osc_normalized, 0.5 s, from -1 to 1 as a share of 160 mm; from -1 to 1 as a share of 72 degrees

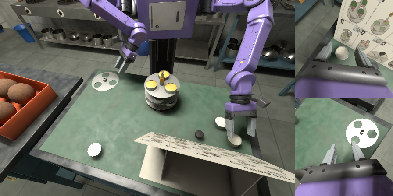R 384 -266 137, 32 -56 -77, -87 -49 0, 47. L 745 255 91, 71 6 -70, 8 -100 0, 72. Camera 979 -84 613, -63 -4 -78, -1 100 -5

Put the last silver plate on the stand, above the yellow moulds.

[-0.175, -0.556, -0.212, 0.094, 0.029, -0.245, 0.00, 0.000, 0.000, 0.000, 0.000, 0.000, 0.000, -0.54]
